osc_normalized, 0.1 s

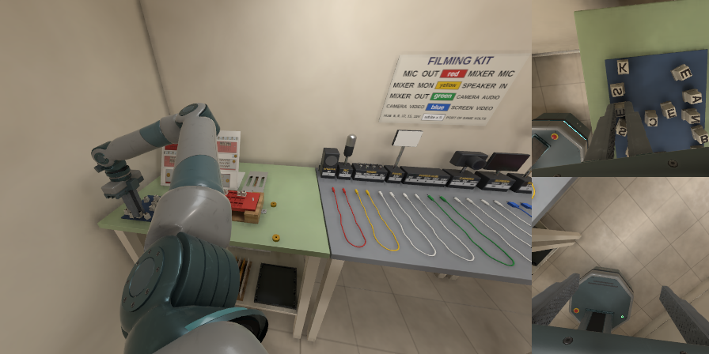R 514 -95 257, 0 0 -100, 0 -100 0, 128. L -78 818 31, 0 0 -100, 59 81 0, 15. Base. Head 60 31. Camera 99 81 526, 43 74 -51, 86 -50 0

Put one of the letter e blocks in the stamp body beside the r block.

[0.000, 0.000, 0.000, 0.000, 0.000, 0.000, -1.00, 0.008, -0.003, 0.094, 0.000, 0.000, 0.000, 1.00, 0.000, 0.000, 0.000, 0.000, 0.000]
